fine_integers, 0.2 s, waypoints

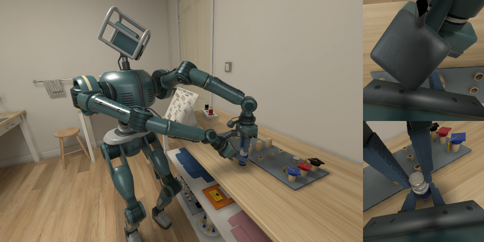R 573 260 38, 50 63 -59, 77 -63 -2, 33. L 573 263 91, 0 0 -100, -81 59 0, 26. Base. Camera 881 -393 484, -70 62 -34, 68 73 -5
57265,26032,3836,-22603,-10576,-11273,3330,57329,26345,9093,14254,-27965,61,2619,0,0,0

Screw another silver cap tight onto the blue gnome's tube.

57317,25977,3639,-22652,-10569,-11269,2333,57335,26336,9648,14241,-27940,44,1622,-31,9,-1
